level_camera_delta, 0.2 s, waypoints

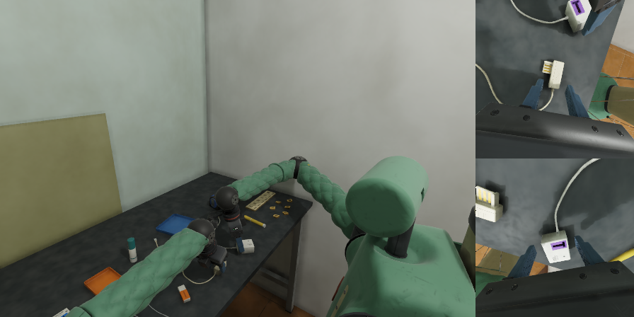R 17 648 851, 24 97 4, -18 0 98, 76. L -64 649 717, 19 91 37, 89 0 -45, 44. Camera 689, 1 33 95, 100 -2 0

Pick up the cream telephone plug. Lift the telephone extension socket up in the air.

R503522500500500501500 L502521504500500501500
